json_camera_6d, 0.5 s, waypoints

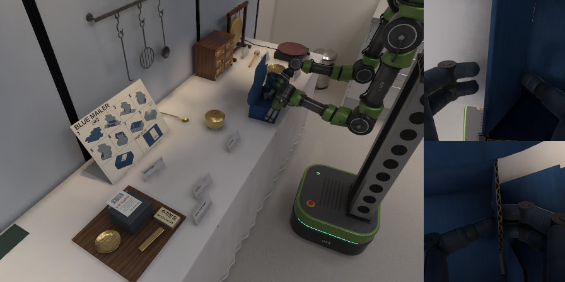R 329 -273 1762, -41 44 80, 46 -66 60, 0, tips 0 -4 125, 12 10 131, -12 9 130. L 306 -129 1594, -29 62 73, 40 -61 68, 47, tips 0 40 138, 12 -24 131, -12 -24 131. Base. Camera 1006, 1 -74 -67
{"right": {"position": [0.329, -0.273, 1.762], "rotation": [-0.786, -0.615, -0.068, 0.461, -0.656, 0.598], "gripper": 0.000, "thumb": [0.000, -0.004, 0.125], "index": [0.012, 0.010, 0.131], "middle": [-0.012, 0.009, 0.130]}, "left": {"position": [0.306, -0.129, 1.594], "rotation": [-0.867, -0.493, 0.068, 0.402, -0.613, 0.680], "gripper": 0.047, "thumb": [0.000, 0.040, 0.138], "index": [0.012, -0.024, 0.131], "middle": [-0.012, -0.024, 0.131]}, "base": [0.000, 0.000, 0.000]}

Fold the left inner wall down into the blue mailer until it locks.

{"right": {"position": [0.331, -0.266, 1.768], "rotation": [-0.790, -0.610, -0.061, 0.460, -0.655, 0.599], "gripper": 0.000, "thumb": [0.000, 0.001, 0.122], "index": [0.012, 0.004, 0.130], "middle": [-0.012, 0.001, 0.127]}, "left": {"position": [0.305, -0.126, 1.597], "rotation": [-0.868, -0.492, 0.068, 0.402, -0.614, 0.680], "gripper": 0.037, "thumb": [0.000, 0.039, 0.138], "index": [0.012, -0.015, 0.131], "middle": [-0.012, -0.015, 0.131]}, "base": [0.000, 0.000, 0.000]}
